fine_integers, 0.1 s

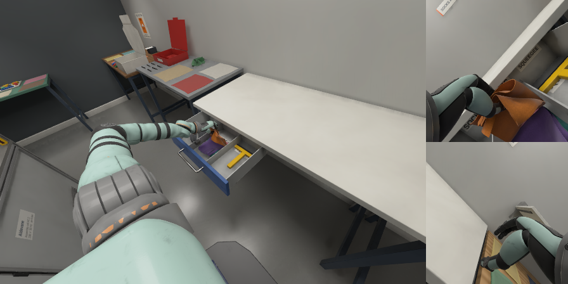R 549 -220 954, 53 0 -85, 85 1 53, 52, tips 13 7 104, 17 71 105, 4 71 105. L 472 547 792, 44 -4 -90, -90 7 -44, 0, tips 12 -33 104, 14 -45 105, 4 -46 104. Base. Head 50 40. Camera 138 66 1324, 37 59 -72, 75 -64 -13
54933,-22012,95394,18957,19154,5484,5186,1268,698,10417,1742,7142,10522,372,7146,10509,47214,54698,79206,-18955,20539,-4759,16,1150,-3283,10364,1384,-4542,10542,384,-4577,10434,0,0,0,8725,6977

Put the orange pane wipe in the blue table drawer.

54922,-22020,95391,18969,19155,5506,5198,1273,673,10415,1738,7085,10521,376,7099,10511,46165,54683,78704,-19046,20625,-4666,0,1487,-4906,9722,1623,-3124,9960,398,-4164,10245,14,6,0,8722,6977
